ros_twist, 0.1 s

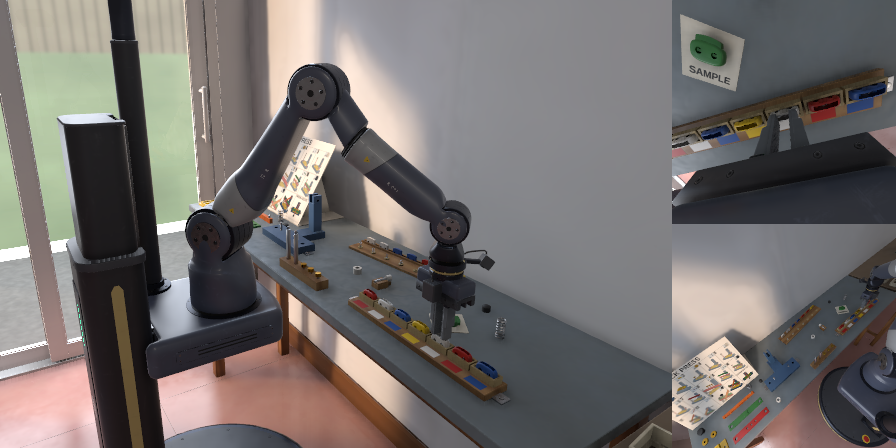R 365 -366 53, 0 0 -100, 1 -100 0, 16. Base. Camera -295 -988 570, 52 79 -32, 84 -54 2

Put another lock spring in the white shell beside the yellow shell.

twist: {linear: {x: 0.074, y: 0.129, z: 0.050}, angular: {x: 0.00, y: 0.01, z: 0.04}}
gripper: {position: 0.016}
cmd_vel: {linear: {x: 0.000, y: 0.000}, angular: {z: 0.00}}
